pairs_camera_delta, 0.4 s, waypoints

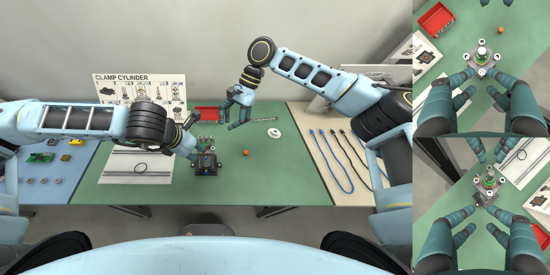R 81 -51 495, -32 78 54, -70 -57 42, 19, tips 19 -18 131, 19 17 131, -19 17 131, -19 -18 131. L -39 33 463, 32 26 91, 70 58 -41, 19, tips 19 18 131, 19 -18 131, -19 -18 131, -19 17 131. Base. Head 0 54. Camera 615, 0 -58 -81

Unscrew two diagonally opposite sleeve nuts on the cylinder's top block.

R: position x=-45 y=+24 z=+11 rotation rx=-0.2 ry=-0.2 rz=+0.4 grip=+1 thumb thumb_x=+0 thumb_y=+0 thumb_z=+0 index index_x=+0 index_y=+1 index_z=+0 middle middle_x=+0 middle_y=+0 middle_z=+0 ring ring_x=+0 ring_y=+0 ring_z=+0 | L: position x=-1 y=+0 z=+0 grip=+1 thumb thumb_x=+0 thumb_y=+0 thumb_z=+0 index index_x=+0 index_y=+0 index_z=+0 middle middle_x=+0 middle_y=-1 middle_z=+0 ring ring_x=+0 ring_y=+1 ring_z=+0 | base forward=+0 left=+0 turn_left=+0.0
